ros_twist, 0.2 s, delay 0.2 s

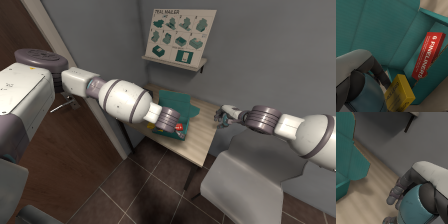R 690 -124 941, 14 18 -97, 96 23 18, 26, tips 21 35 153, 30 81 155, 6 81 154. L 599 219 905, 0 54 -84, -100 -2 -1, 31, tips 21 -22 153, 22 -92 155, 9 -55 79. Base. Head 18 44. Camera 204 24 1425, 69 22 -69, 30 -95 0

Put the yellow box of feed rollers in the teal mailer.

right_twist: {linear: {x: 0.000, y: 0.000, z: 0.000}, angular: {x: 0.00, y: 0.00, z: 0.00}}
right_gripper: {position: 0.025}
right_thumb: {thumb_x: 0.000, thumb_y: 0.000, thumb_z: 0.000}
right_index: {index_x: 0.000, index_y: 0.000, index_z: 0.000}
right_middle: {middle_x: 0.000, middle_y: 0.000, middle_z: 0.000}
left_twist: {linear: {x: 0.078, y: -0.090, z: -0.010}, angular: {x: 0.00, y: 0.00, z: 0.00}}
left_gripper: {position: 0.016}
left_thumb: {thumb_x: 0.000, thumb_y: 0.000, thumb_z: 0.000}
left_index: {index_x: 0.000, index_y: 0.000, index_z: 0.000}
left_middle: {middle_x: 0.000, middle_y: 0.000, middle_z: 0.000}
cmd_vel: {linear: {x: 0.000, y: 0.000}, angular: {z: 0.00}}
head: {pan: 0.00, tilt: 0.00}
